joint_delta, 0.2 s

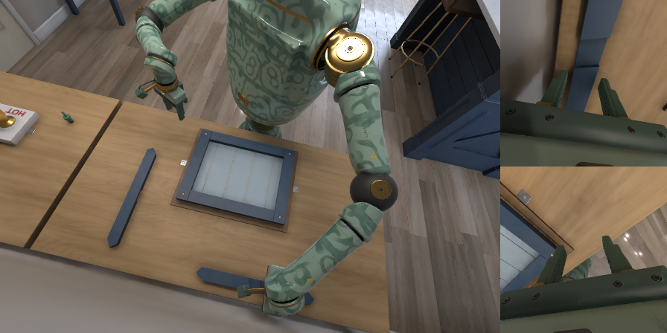R joints 55 32 -67 118 109 -132 114, 365 -117 128, 0 0 -100, 17 -99 0, 56. L joints 65 60 -83 60 109 -79 -29, 468 532 34, 0 1 -100, -77 -63 0, 48. Torso joints 412. Base. Camera 560 435 794, -36 -29 -89, -77 63 10

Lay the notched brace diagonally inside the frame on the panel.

L481484503472494524478500 B500500500
